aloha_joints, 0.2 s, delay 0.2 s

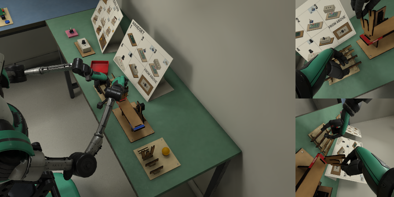R joints 53 10 -45 80 49 -52 -56, 619 76 166, 64 9 -76, 4 99 15, 0, tips 15 40 124, 16 54 126, 6 45 63, -10 43 56, -22 41 51. L joints 30 42 -30 103 39 -68 35, 540 206 68, -1 -18 -98, -100 1 1, 14, tips 15 -32 125, 23 -61 125, 6 -61 125, -10 -40 66, -22 -39 60. Torso joints 324. Base. Camera 183 -857 1266, 35 56 -75, 87 -49 4
[0.522, 0.741, -0.518, 1.797, 0.685, -1.180, 0.615, 0.15, 0.015, -0.032, 0.125, 0.023, -0.061, 0.125, 0.006, -0.061, 0.125, -0.010, -0.040, 0.066, -0.022, -0.039, 0.060, 0.920, 0.178, -0.780, 1.400, 0.854, -0.905, -0.976, 0.00, 0.015, 0.040, 0.124, 0.016, 0.054, 0.126, 0.006, 0.045, 0.063, -0.010, 0.043, 0.056, -0.022, 0.041, 0.051, 0.324, 0.000, 0.000, 0.000]

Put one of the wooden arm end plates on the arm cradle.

[0.522, 0.741, -0.518, 1.797, 0.685, -1.180, 0.615, 0.15, 0.015, -0.032, 0.125, 0.024, -0.062, 0.125, 0.006, -0.062, 0.126, -0.010, -0.040, 0.066, -0.022, -0.039, 0.060, 0.910, 0.180, -0.782, 1.392, 0.866, -0.884, -1.000, 0.00, 0.018, 0.051, 0.121, 0.018, 0.043, 0.122, 0.006, 0.045, 0.063, -0.010, 0.043, 0.056, -0.021, 0.041, 0.051, 0.324, 0.000, 0.000, 0.000]
